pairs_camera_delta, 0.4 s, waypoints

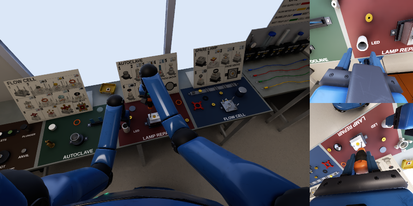R -26 -4 819, 0 57 82, -100 -5 4, 31. L -187 123 886, -1 57 82, 99 9 -5, 56. Base. Camera 910, 0 -57 -82

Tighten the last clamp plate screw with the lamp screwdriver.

R: position x=+2 y=+3 z=+2 rotation rx=+0.0 ry=+31.7 rz=+45.5 grip=-31 | L: position x=+0 y=+0 z=+0 | base forward=+0 left=+0 turn_left=+0.0
